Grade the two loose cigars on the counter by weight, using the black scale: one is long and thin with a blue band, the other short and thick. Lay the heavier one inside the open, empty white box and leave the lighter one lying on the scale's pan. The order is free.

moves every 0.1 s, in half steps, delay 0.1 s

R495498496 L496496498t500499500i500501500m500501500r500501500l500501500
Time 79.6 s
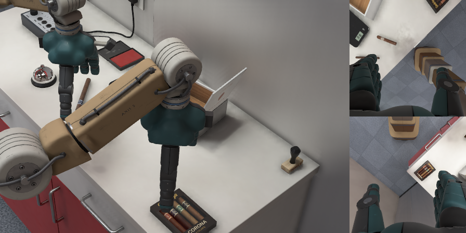C542 R507723462500600500506500600156t500404681i543593684m514593684r486593684l457593684e439688424 L444742546500600500494500400156t500597680i543407683m514407683r486407683l457407683e382701594

L502498503t500494500i500506500m500506500r500506500l500506500
L510500510500496497500t500488500i500512500m500512500r500512500l500512500
L520504520501492494500t500488500i500512500m500512500r500512500l500512500
L529506531501490492500t500490500i500511500m500511500r500511500l500511500
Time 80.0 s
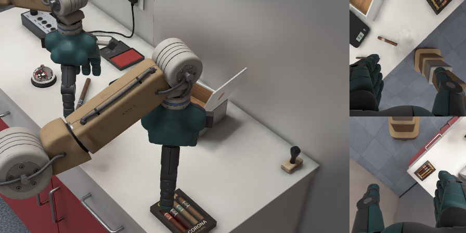C542 R508724462500600500506500600156t500404681i543593684m514593684r486593684l457593684e439687424 L446742547501600500496500400148t500589681i543415684m514415684r486415684l457415684e382701594

L539510541503488488500t500490499i500511500m500511500r500511500l500511500
L547514548504484485500t500490500i500511500m500511500r500511500l500511500
L547516555505480484500t500490500i500511500m500511500r500511500l500511500
L545516559506476481500t500490500i500511500m500511500r500511500l500511500
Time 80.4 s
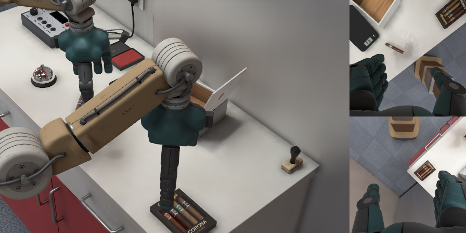C542 R508724462500600500506500600156t500404681i543593684m514593684r486593684l457593684e439687424 L458746558511599502508501400121t500577681i543430684m514430684r486430684l457430684e380700595

R492496496 L538516559506476481500t500490500i500511500m500511500r500511500l500511500
L529516558508476480500t500490500i500511500m500511500r500511500l500511500
L520514555509476481500t500490500i500511500m500511500r500511500l500511500
L510514552509476481500t500490500i500511500m500511500r500511500l500511500
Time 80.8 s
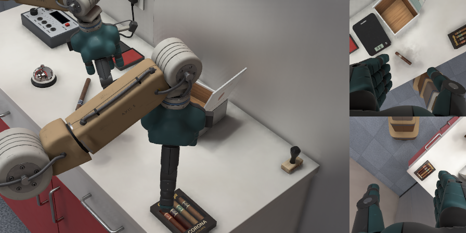C542 R508723462500600500506500600156t500404681i543593684m514593684r486593684l457593684e439687424 L465750569521597508524503403100t500568681i543441684m514441684r486441684l457441684e376698596

L504514549510476480500t500490500i500511500m500511500r500511500l500511500
L495512548512476482500t500490500i500512500m500512500r500512500l500512500
L488510545510476483500t500490500i500512500m500512500r500512500l500512500
L483510545511476485500t500489500i500512500m500512500r500512500l500512500
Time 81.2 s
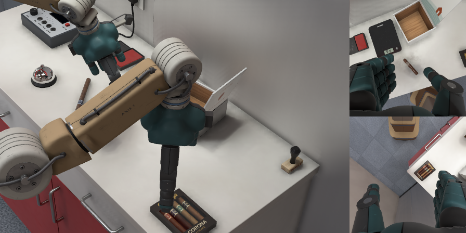C542 R507724462500600500506500600156t500404681i543593684m514593684r486593684l457593684e439687424 L467755582532593521544505410074t500556681i543456684m514456684r486456684l457456684e368692599

L478514545511474487500t500489500i500506500m500506500r500506500l500506500
L476518545509474489500t500489499i500506499m500506499r500506499l500506499
L473520544509472491500t500488499
L469522542506470495500t500499500i500502500m500502500r500502500l500502500
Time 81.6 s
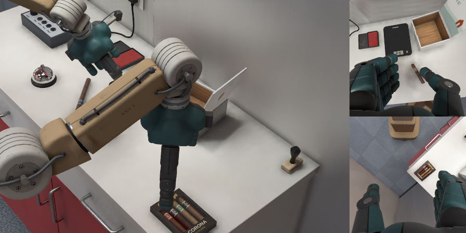C542 R507724462499600500506500600156t500404681i543593684m514593684r486593684l457593684e439687424 L463759592534588533561506421055t500545681i543465683m514465683r486465683l457465683e362691599

L465528540502470499500t500492498i500505499m500505499r500505499l500505499
L461532538497472502500t500497500i500501500m500501500r500501500l500501500
L457532533494472505500t500495500
L457532526489474508500i500500501m500500501r500500501l500500501
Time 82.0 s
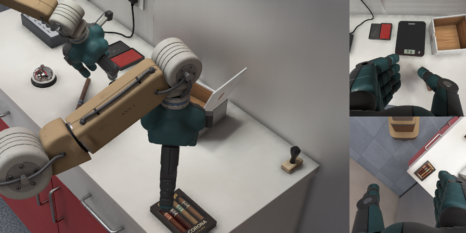C542 R507723462500600500506500600156t500404681i543593684m514593684r486593684l457593684e439687424 L457766600526589538575506434048t500541680i543467683m514467683r486467683l457467683e360694599

L458534520487476509500t500488497i500504499m500504499r500504499l500504499
L461534518484476509500t500498500i500499500m500499500r500499500l500499500
L463534514483476507500
L467534512483478507500
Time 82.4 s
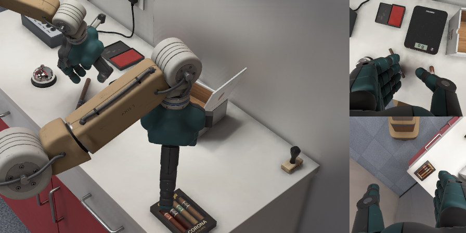C542 R507724462500600500506500600156t500404681i543593684m514593684r486593684l457593684e439687424 L448775605514594531586505449042t500535679i543468683m514468683r486468683l457468683e358695598

L470532509485478506500
L472532506484476505500
L474532504482476503500
L475534503482476503500
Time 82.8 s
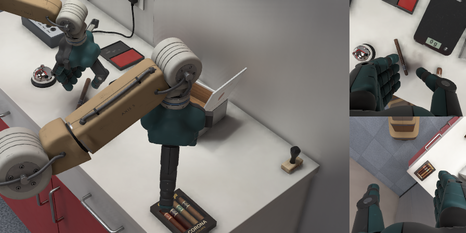C542 R507724462500600500506500600156t500404681i543593684m514593684r486593684l457593684e439687424 L442784607504598519594502466045t500537680i543466683m514466683r486466683l457466683e357700597

L477534502482478503500
L478532501484478502500
L482528498486480501500
L483522497487482499500
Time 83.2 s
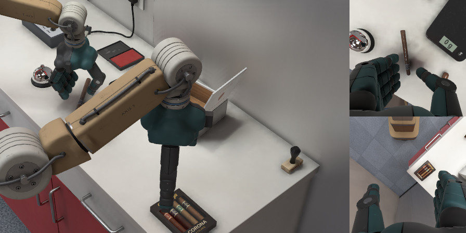C542 R507724462500600500506500600156t500404681i543593684m514593684r486593684l457593684e439687424 L438792607500600506598501482045t500537680i543466683m514466683r486466683l457466683e357704596

L486516498490486500500
L489510498493492500500
L493502497497496500500
L497498500
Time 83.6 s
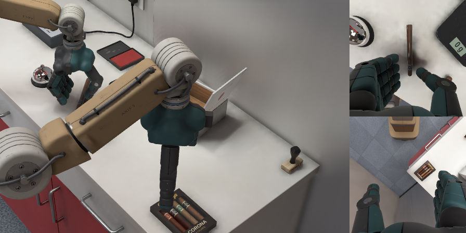C542 R507724462500600500506500600156t500404681i543593684m514593684r486593684l457593684e439687424 L436796607500600500599500489045t500537680i543466683m514466683r486466683l457466683e356706595

hold
L496494498500500500500
L496494498
hold
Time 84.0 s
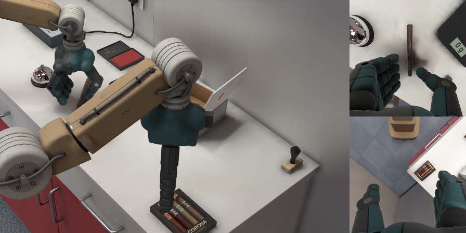C542 R507724462500600500506500600156t500404681i543593684m514593684r486593684l457593684e439687424 L436796607500600500599500490045t500537680i543466683m514466683r486466683l457466683e356706595

hold
hold
L496492498
L495490496
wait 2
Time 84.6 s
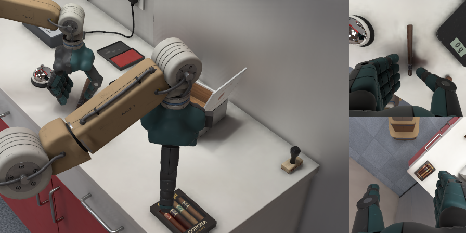C542 R507724462500600500506500600156t500404681i543593684m514593684r486593684l457593684e439687424 L436795607500600500599500489045t500537680i543466683m514466683r486466683l457466683e356705595

hold
L497498500t500494500i500506500m500506500r500506500l500506500
L499502498t500497500i500501500m500501500r500501500l500501500
L499506496
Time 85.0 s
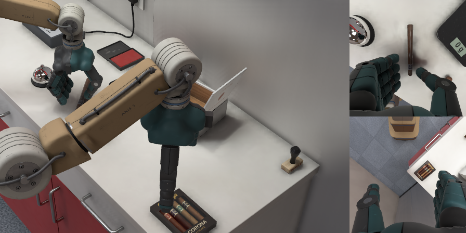C542 R507724462500600500506500600156t500404681i543593684m514593684r486593684l457593684e439687424 L436796607500600500599500490040t500535680i543469683m514469683r486469683l457469683e356706595

L499506496500502497500t500498500i500502500m500502500r500502500l500502500
L499506498t500496500i500504500m500504500r500504500l500504500
L499506498t500496500
L499508498t500496500i500504500m500504500r500504500l500504500
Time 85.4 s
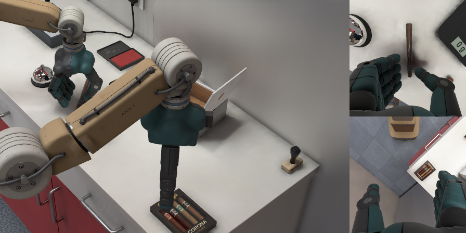C542 R507723462500600500506500600156t500404681i543593684m514593684r486593684l457593684e439687424 L437798607501600500599499489035t500532680i543471683m514471683r486471683l457471683e356708594

L498508497500502500500t500496500i500504500m500504500r500504500l500504500
L496506498t500498500i500501500m500501500r500501500l500501500
L496506498t500495499i500501500m500501500r500501500l500501500
L497506500t500500501
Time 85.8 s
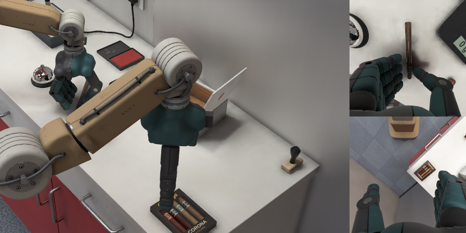C542 R507724462500600500506500600156t500404681i543593684m514593684r486593684l457593684e439687424 L437801607501600500599499488029t500529680i543474683m514474683r486474683l457474683e356711593

L499506498t500497500i500501500m500501500r500501500l500501500
L498506497t500500501i500502500m500502500r500502500l500502500
L496508498t500498499i500501500m500501500r500501500l500501500
L496508498t500500501
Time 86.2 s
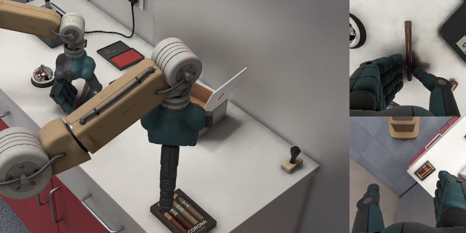C542 R507724462500600500506500600156t500404681i543593684m514593684r486593684l457593684e439687424 L437803607501600500599499488026t500528680i543475683m514475683r486475683l457475683e357713592

L498506497t500500501
L496494498t500501500
Lt500502500
Lt500502500
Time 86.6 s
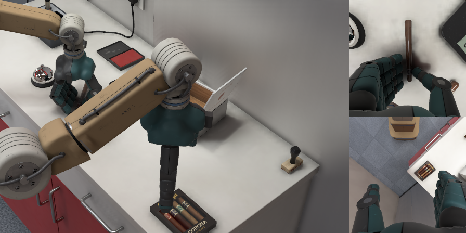C542 R507724461500600500506500600156t500404681i543593684m514593684r486593684l457593684e439687424 L437804607501600500599499488026t500527680i543475683m514475683r486475683l457475683e357714592

Lt500501500
hold
hold
L496498498
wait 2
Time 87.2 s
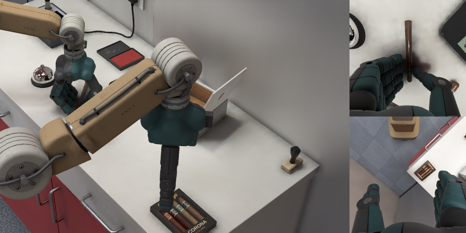C542 R507724462500600500506500600156t500404681i543593684m514593684r486593684l457593684e439687424 L437804607501600500599499488026t500527680i543475683m514475683r486475683l457475683e357714592

hold
L497498500500500497500
Lt500498500i500502500m500502500r500502500l500502500
L496496498t500496500i500504500m500504500r500504500l500504500
hold
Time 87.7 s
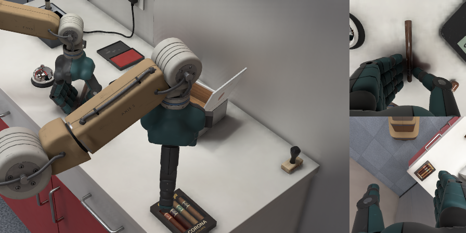C542 R507724462500600500506500600156t500404681i543593684m514593684r486593684l457593684e439687424 L437804607502600500599498488025t500527680i543476683m514476683r486476683l457476683e356713592

L499496498i500504500m500504500r500504500l500504500
Lt500496500i500504500m500504500r500504500l500504500
Li500504500m500504500r500504500l500504500
Lt500496500i500504500m500504500r500504500l500504500
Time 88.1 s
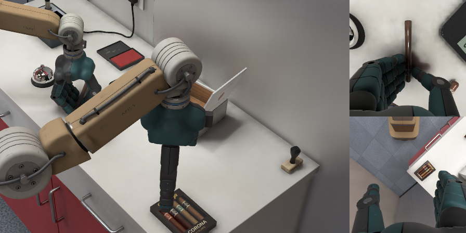C542 R507724462500600500506500600156t500404681i543593684m514593684r486593684l457593684e439687424 L437804607502600500599498488016t500523680i543481683m514481683r486481683l457481683e356713592

Li500504500m500504500r500504500l500504500
Lt500501500i500504500m500504500r500499500l500504500
Li500504500m500499500l500504500
Lt500501500i500505500l500505500
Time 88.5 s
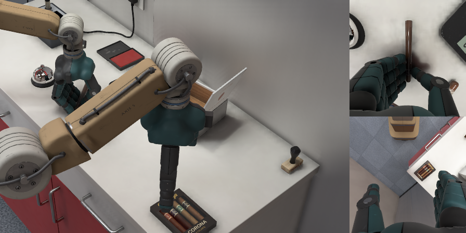C542 R507723462500600500506500600156t500404681i543593684m514593684r486593684l457593684e439687424 L437804607502600500599498488013t500523680i543484683m514484683r486484683l457484683e356713592

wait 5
Lt500499500i500501500m500501500r500501500l500501500
Lt500496499
Lt500493498i500503499m500503499r500503499l500503499
Lt500492498
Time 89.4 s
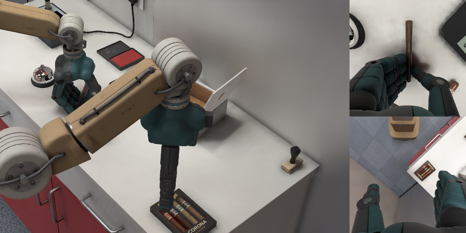C542 R507723462500600500506500600156t500404681i543593684m514593684r486593684l457593684e439687424 L437804607502600500599498488013t500523680i543484684m514484684r486484684l457484684e356713592

Li500504499m500504499r500504499l500504499
Lt500493498
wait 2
L501488502
L506476505503500498500
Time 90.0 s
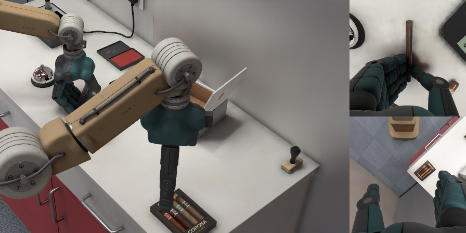C542 R507723462500600500506500600156t500404681i543593684m514593684r486593684l457593684e439687424 L437804607502600500599498488011t500522680i543485684m514485684r486485684l457485684e356713592

L516458508505502496500
L524442512508504497500
L540428518513506493500
L554422523517508490500
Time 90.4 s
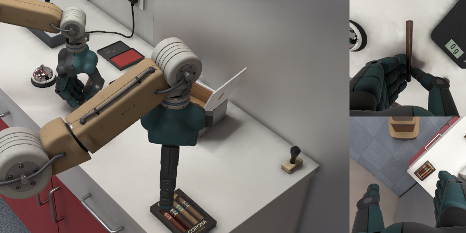C542 R507723462500600500506500600156t500404681i543593684m514593684r486593684l457593684e439687424 L442795610504600504599496485011t500522680i543485684m514485684r486485684l457485684e359706595

L564424523525512487500
L568432522528514484500
L572440522527516483500
L574444523527518483500
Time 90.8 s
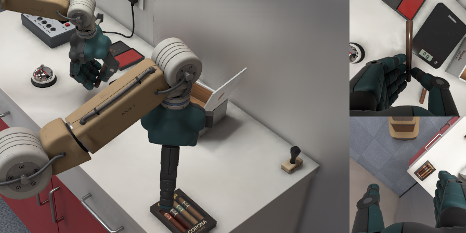C542 R508724462500600500506500600156t500404681i543593684m514593684r486593684l457593684e439687424 L457780615515597521596490475011t500522680i543485684m514485684r486485684l457485684e364702596

L578446523521516488500
L581446523511514492500
L581450523497510502500
L575454522485504513500
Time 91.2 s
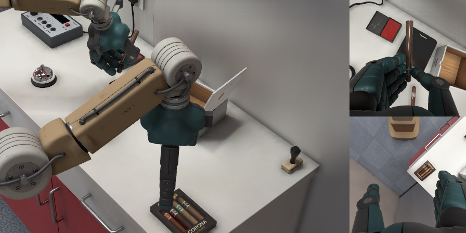C542 R507723462500600500506500600156t500404681i543593684m514593684r486593684l457593684e439687424 L475769621525592529592487463011t500522680i543485684m514485684r486485684l457485684e377706593

L561462513477500519500
L544472506475500520500
L527478500478500521500
L514482495480500520500
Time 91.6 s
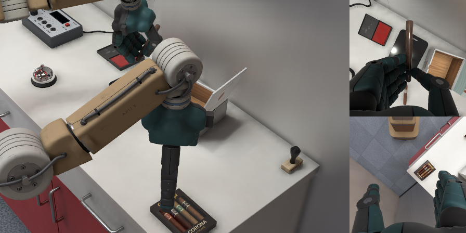C542 R508724462500600500506500600156t500404681i543593684m514593684r486593684l457593684e439688424 L488762624512599512593494464011t500522680i543485684m514485684r486485684l457485684e405704584

L503488490485500516500
L495494489490502510500
L490498490496502505500
hold
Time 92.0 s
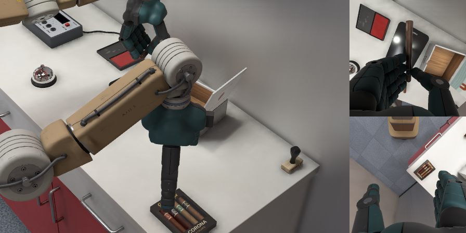C542 R508724462500600501506499600156t500404681i543593684m514593684r486593684l457593684e439688424 L490761624502600501593499463011t500522680i543485684m514485684r486485684l457485684e417698578

L491494494
hold
hold
R493502493 L491500494500498500500
